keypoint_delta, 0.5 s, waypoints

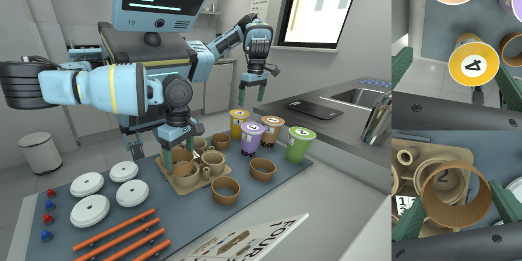R -45 327 425, 0 100 0, -60 0 -80, 81. L 247 253 745, 1 100 -1, -84 0 -54, 110. Base. Camera 446, 0 48 88, 100 -1 0

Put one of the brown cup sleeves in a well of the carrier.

R461504607496499496504500506 L500500500 B500500500
